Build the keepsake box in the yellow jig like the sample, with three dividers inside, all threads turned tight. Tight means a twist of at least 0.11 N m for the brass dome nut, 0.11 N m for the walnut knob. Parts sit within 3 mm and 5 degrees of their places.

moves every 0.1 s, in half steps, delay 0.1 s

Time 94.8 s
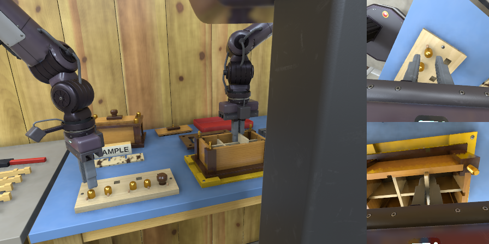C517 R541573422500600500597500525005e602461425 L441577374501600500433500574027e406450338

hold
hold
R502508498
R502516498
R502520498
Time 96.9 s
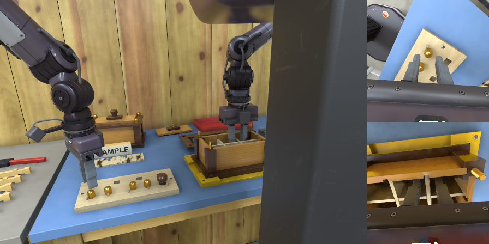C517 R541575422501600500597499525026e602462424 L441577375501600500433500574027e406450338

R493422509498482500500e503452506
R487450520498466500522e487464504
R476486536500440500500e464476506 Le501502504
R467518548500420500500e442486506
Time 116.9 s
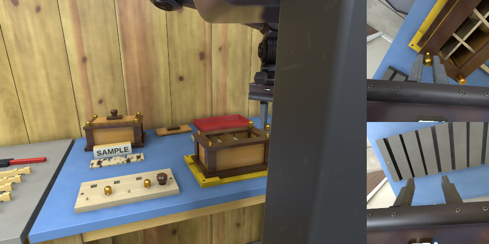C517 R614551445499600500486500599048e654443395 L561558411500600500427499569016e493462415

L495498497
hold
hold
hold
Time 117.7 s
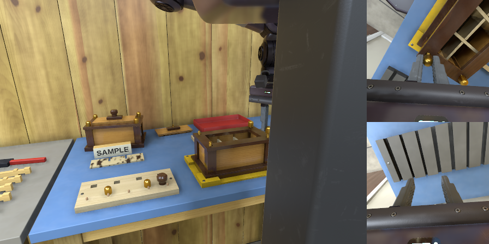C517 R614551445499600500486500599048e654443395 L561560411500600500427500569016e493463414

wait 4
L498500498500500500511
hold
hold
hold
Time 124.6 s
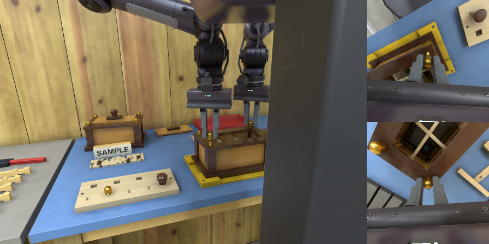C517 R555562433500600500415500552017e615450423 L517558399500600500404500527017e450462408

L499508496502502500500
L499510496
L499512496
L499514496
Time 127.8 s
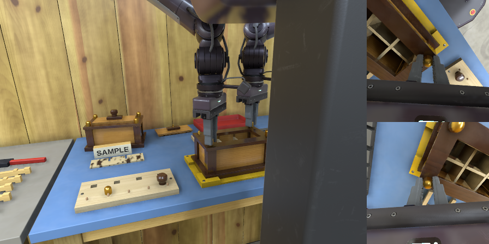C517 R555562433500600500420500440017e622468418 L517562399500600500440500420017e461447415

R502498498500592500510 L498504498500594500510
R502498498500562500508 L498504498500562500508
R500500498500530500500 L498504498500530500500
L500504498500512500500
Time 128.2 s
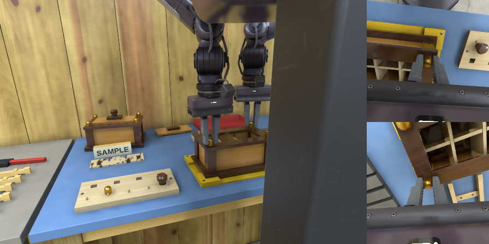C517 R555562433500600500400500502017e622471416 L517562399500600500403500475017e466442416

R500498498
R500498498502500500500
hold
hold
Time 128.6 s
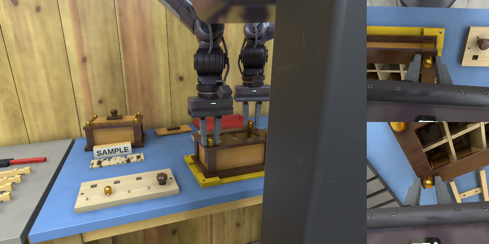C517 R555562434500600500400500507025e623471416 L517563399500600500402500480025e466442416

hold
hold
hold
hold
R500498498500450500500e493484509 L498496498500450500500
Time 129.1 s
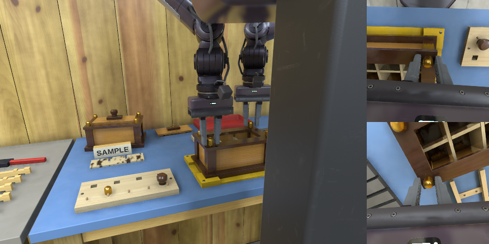C517 R555563434500600501400500507025e623471416 L517563399500600500402500480025e466442416

R500498498500400500500 L498494498500400500500
R498498498500386500500 L500496498502386500500
R497498496500384498500e490476512 L500500498500384500500
R499498496500384498500 L500500498500384500500
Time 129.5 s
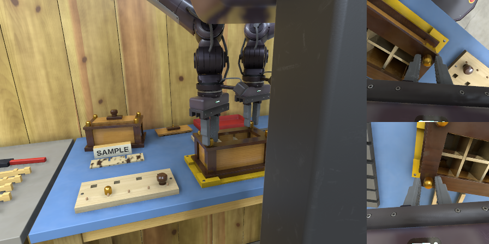C517 R555563434500600500420500440025e622467418 L517562399500600500439500421025e461447415

R500498498502384500500e490472512 L500500498500384500500
R500498498500384500500 L500500498500384500500
R502498498500384500500 L500498498500384500500
R500500498500382500500e486472511 L500498498500382500500
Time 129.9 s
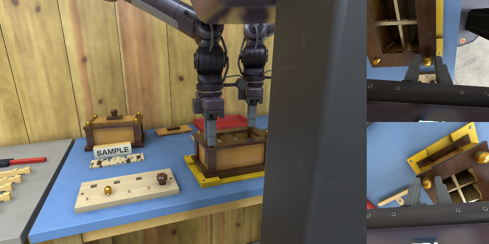C517 R555562433500600500497500400025e620461420 L517562399500600500523500403025e455455412

R500500498500382500500 L500500498500382500500
R500498498502384500500 L500500498500384500500
R500498498502384500500e481470509 L500500498500384500500e490522489
R500498498500384498500 L500500498500384500500
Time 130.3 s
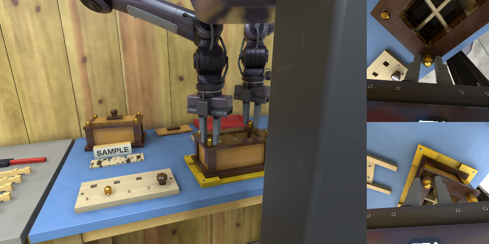C517 R555563433500600500576500435025e617455422 L517562399501600500591499458025e451462409

R500498498500384498500 L500498498500384500500
R500498498500384500500e479470508 L500498498500384500500
R501498496500384500500e488480504 L500500498500384502500e499512496
R502498498500382500500e498496500 L502500498500382502500e504504501
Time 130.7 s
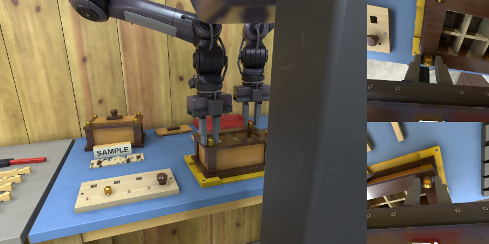C517 R555562434500600500598499519025e613448424 L517562399501600500590500545025e448467406

R502500498500382500500e498500500 L502498498500382500500e500500500
R500500498500384500500e498502500 L502498498500384500500e500496502
R500498498500384500500e498500500 L500500498500384500500e498502498
R500498498500384500500e500500500 L500500498500384500500e500498500
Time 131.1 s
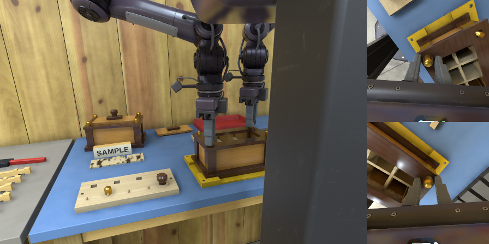C517 R555562433500600500546500589025e612447424 L517562399500600500521500598025e449468406

R500498498500384500500e498502500 L500498498500382500500e498502498
R502500498500384500500e496500501 L502498498500382500500e500498502
R502500498500384500500e498502500 L499500496500384500500e500500500
R500498498500388500500 L500500498500390500500
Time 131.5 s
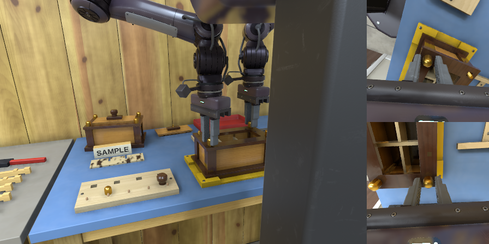C517 R555562434500600500460500591025e612447424 L517562399500600500436500577025e449468406

R500498498500398500484 L502498498500398500484e492516491
R498498498502432500500 L499498496500432500500
R499498496502468500500 L500500498500468500500
L500500498
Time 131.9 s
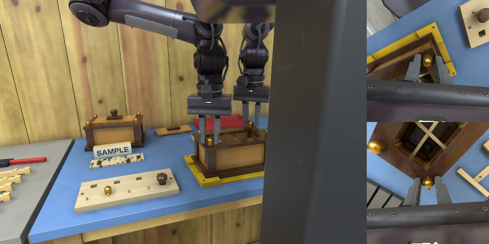C517 R555562433500600501413500550022e610443425 L517562399500600500403500525025e448471405

R502498498500498500500
hold
hold
hold
hold
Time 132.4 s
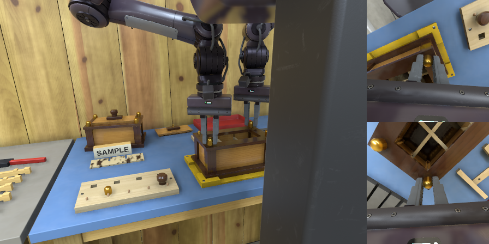C517 R555562433500600501412500548017e610443425 L517562399500600500403500523017e448471405

R500500498500550500500 L500500498502548500500
R500500498500600500500 L500500498502598500500
R502500498500614500500 L502500498500616500500e511474514
R502500498500616502500 L502500498500618500500
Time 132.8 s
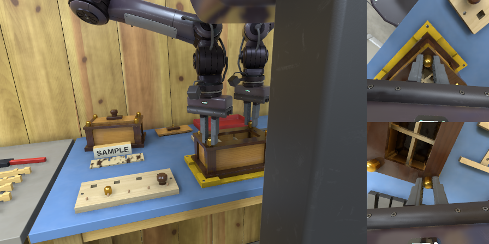C517 R555562433500600501445500583017e612446424 L517562399500600501424500565017e448469405

R502500498500616502500 L502500498500616500500e513468516
R502500498500618500500 L500500498500616500500
R500500498500618500500 L500500498500618500500
R500500498500616500500 L499500496500618500500
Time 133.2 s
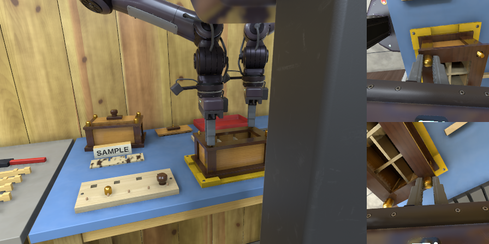C517 R555562433500600500531500595017e617454422 L517563399500600500504500600017e451463409

R500500498500616500500 L499500496502616500500e518468513
R502500498500616500500 L499500496500616500500
R502500498500616500500 L500500498500616502500
R502500498500618500500 L500500498500618502500e524470512
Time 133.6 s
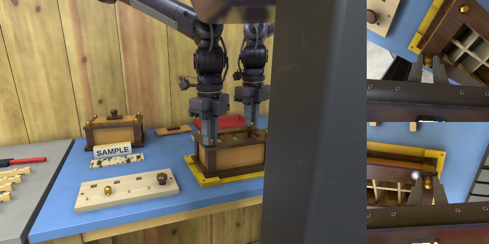C517 R555563433500600500593500536017e620461420 L517563399501600500581499559017e454456412

R500500498500618500500 L500500498500618500500
R500500498500616500500e499520494 L500500498500616500500e526464510
R500500498500616498500 L500500498502616500500e515476508
R500500498500616500500e498510498 L498500498502616500500e508490501
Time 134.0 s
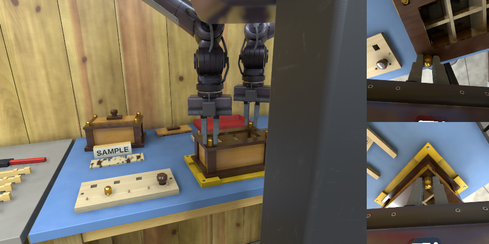C517 R555563433500600500586501449017e622467418 L517563399500600500596500474017e460449414

R500500498500616500500e498504500 L498500498500616500500e498500498
R500500498500616500500e494502501 L500500498500616502500e500504502
R500500498500618500500e494500501 L500500498502616502500e502504502
R500500498500618500500e496502501 L500500498502618500500e498502500
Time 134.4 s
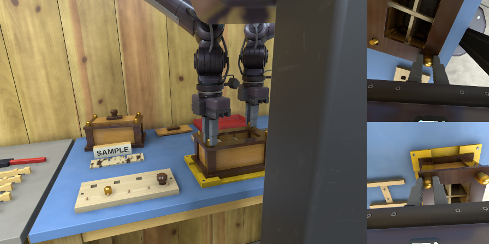C517 R555563433500600500514500401017e622468417 L517563399500600500540500408017e461448414

R500500498500616500500e496502501 L498500498500618500500e500496500
R500500498500616500500e496502501 L500500498500616500500e498500500
R500500498500616500500e496498503 L500500498500616500500e502498500
R500500498500616500500 L500500498500616500500e498500500
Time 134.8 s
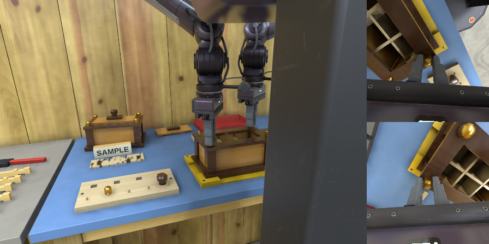C517 R555563433500600500431500428017e622468417 L517563399500600500453500412017e461448414

R502500498500612500500 L500500498500612500500
R502500498500602500510 L500500498500602500510
R502500498500568500508e499510496 L500500498500568500508
R502500498500532500500 L500500498500532502500
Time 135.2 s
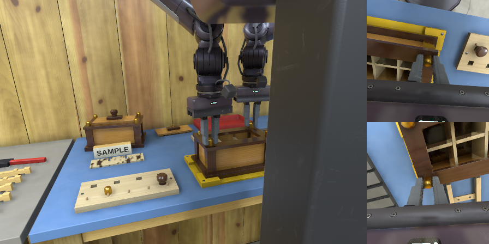C517 R555563433500600500400500498017e622472416 L517563399501600500404501472017e463445415

hold
R498498498500502500500 L500500498500502500500
hold
hold
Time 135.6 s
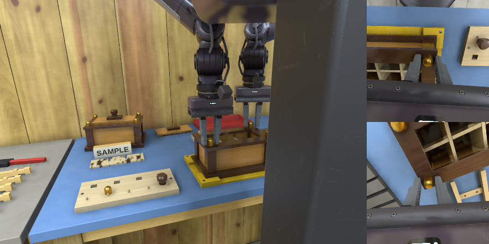C517 R555563434500600500400500507025e623472416 L517563399500600500402500480025e464444415

hold
hold
R500498498502450500500 L500498498502450500500
R500498498502400500500 L500498498502400500500
R498498498500384500500e492474513 L499498496500386500500
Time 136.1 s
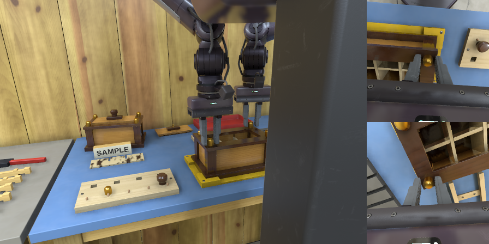C517 R555563433500600500400500491025e622471416 L517563399500600501406500465025e463445415

R497498496500384498500 L498498498500384500500
R500498498500384498500 L498498498500384498500
R500498498500384500500e490472512 L500500498500382498500
R502498498500384500500 L500500498500382500500
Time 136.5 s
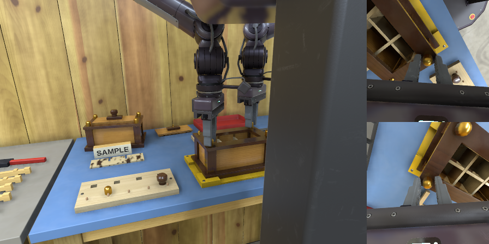C517 R555563433500600500444500417025e621466418 L517563399500600500468500405025e456453413

R502498498500382500500 L500500498500384500500
R500500498500382500500 L502500498500384500500
R499500496502384500500e486472511 L500498498500384500500
R500498498502384500500 L500498498500384500500
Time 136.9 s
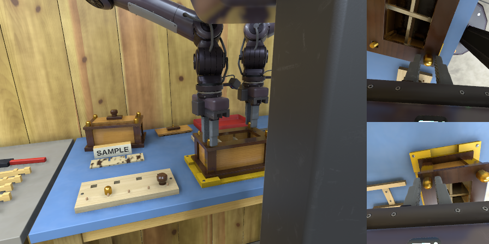C517 R555563434500600500530500405025e619460420 L517563399500600500554500416025e452461410

R500498498500384500500 L500500498500382500500
R500498498500384500500e482470511 L500500498500382500500e492522489
R500498498500384498500 L499498496500384500500
R500498498500382500500 L502498498500384500500e497512494
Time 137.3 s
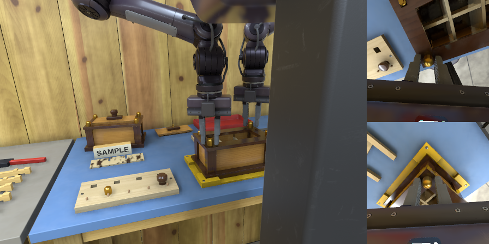C517 R555563433500600500593500464025e616453423 L517563399501600500600499491025e449467407

R500498498500382500500 L500500498500384500500e502502500
R502498498502384500500e488486504 L500500498500384500500e500504498
R501498496500384500500e494496501 L502498498500384500500e502498502
R501500496500384500500e498500500 L502498498500382500500
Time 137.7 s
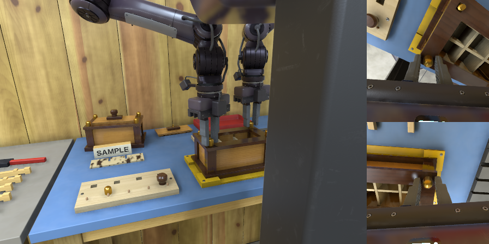C517 R555563434500600501586500551025e613447424 L517563399500600501570499572025e448469406

R500500500500384500500e500504500 L502500498500382500500e502498502
R500500498500384500500e496500501 L499500496500384500500e500498502
R500498498500384500500e496498501 L500498498500384500500e501494504
R500498498500382500500e500504500 L500498498500384498500e498496500
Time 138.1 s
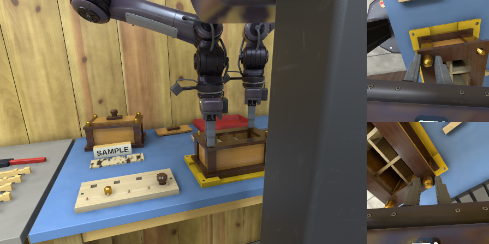C517 R555563433500600500514500599025e612447424 L517563399500600501487499599025e449469406

R502498498500384500500 L500500498500384498500
R502498498502388500500e487484504 L500500498498388500500
R497498496502398500484 L499500496498398500484
R500500498500432500500 L500498498500432500500
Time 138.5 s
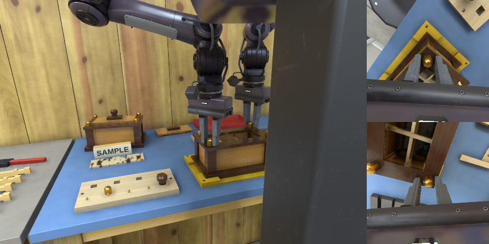C517 R555563434500600500432499574025e611445424 L517563399500600500415500553025e448471404

R500498498500468500500 L500498498500468500500
R500498498500490500500 L500498498500490500500
L502500498
hold
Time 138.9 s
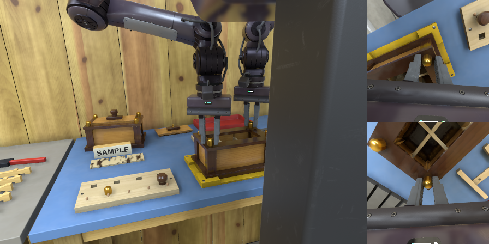C517 R555563433500600501412500548016e609443425 L517563399500600500403500523018e447473403

R500498498500500500500
hold
hold
R500500498500550500500 L500500498502550500500
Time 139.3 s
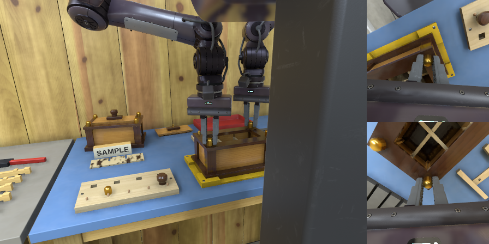C517 R555563434500600500412500548016e609443425 L517563399500600500403500523016e447473403

R500500498500600500500 L500500498502600500500e506480513
R502500498500616502500 L502502498500614500500
R502500498500616502500 L502502498500616500500e511472516
R502500498500616500500 L500500498500616500500
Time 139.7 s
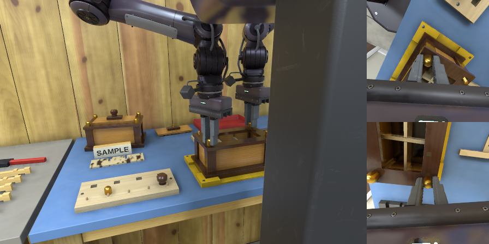C517 R555563434500600500465500594016e613448424 L517563399500600500441500581016e448470405

R500500498500618500500e513528494 L500500498500616500500
R500500498500618500500 L500500498500616500500
R500500498500616500500 L499500496502618502500e515470516
R502500498502616500500 L499500496502618502500
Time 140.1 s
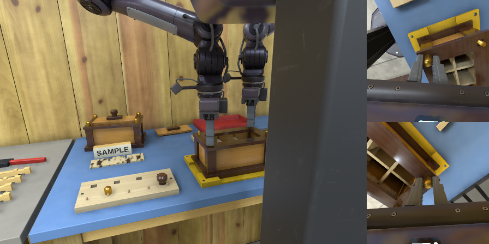C517 R555563433500600500551500586016e617455422 L517563399501600500526500597016e450464408

R502500498502616500500 L498500498500616502500
R502500498500616500500 L498500498500616500500e520468511
R500500498500618500500 L498500498500618500500
R500500498500618500500e503522493 L500500498500618502500
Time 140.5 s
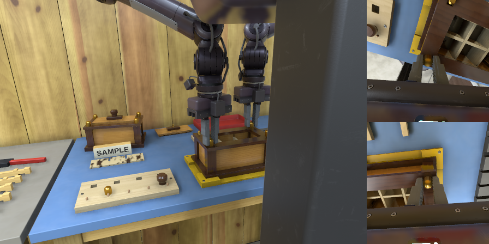C517 R555563433500600500599500514016e620462420 L517563399501600500592499540016e454457411

R500500498500616500500 L500502498500616502500
R502500498500616500500 L498500498500616500500e524464510
R502500498500616500500 L498500498500616500500e515474508
R500500498500616500500e496508499 L500502498502616502500e511490504
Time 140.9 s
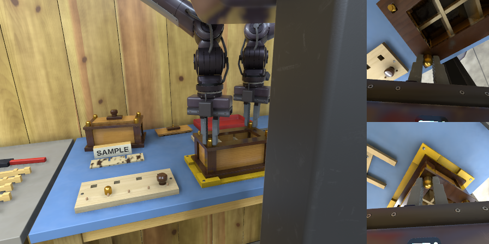C517 R555563433499600500572501431016e622467418 L517563399501600500588499453016e459449414

R500500498500616498500 L500502498502618502500e502504502
R500500498500616498500e494500503 L500502498500618500500e500500500
R500500498500618500500e496498503 L498502498500616500500e498500500
R500500498500618500500e496496503 L500502498500616500500e498502500
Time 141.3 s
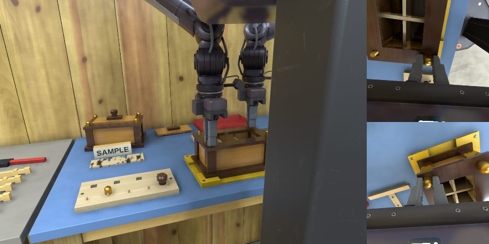C517 R555563433500600500491500400016e622469417 L517563399500600500518500402016e461448414

R500500498500616500500e498502500 L500502498500616500500e500500500
R500500498500616500500e496498503 L500502498500616500500e498502500
R500500498500616500500e498500500 L500502498500616500500e502498502
R500500498500612500500 L500502498500612500500
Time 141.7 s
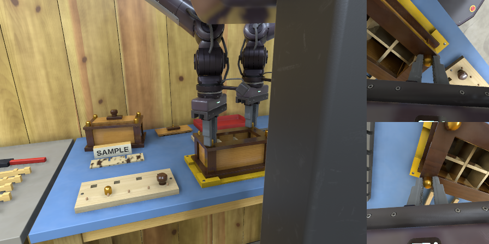C517 R555563433500600500417500445016e622468417 L517563399500600500434500424016e461448415

R500500498502602500510 L500502498500602500510
R502500498502568500508 L500502498500568500509
R502500498500532500500 L500502498500532500500
hold
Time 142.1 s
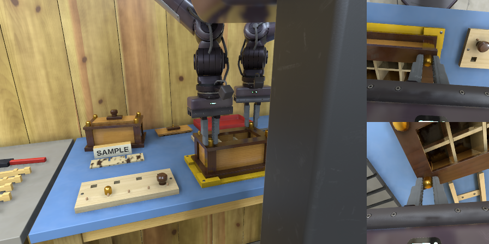C517 R555563433500600500400500504016e622472416 L517563399500600500403500478016e465443415

L500500498502502500500
hold
hold
hold
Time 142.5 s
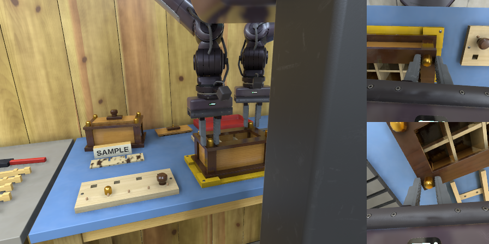C517 R555563433500600500400500507024e622472415 L517563399500600501402500480025e465443416

R498498498
hold
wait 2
R500498498500452500500e495484509 L500498498500450500500
R500498498500402500500 L500498498500400500500
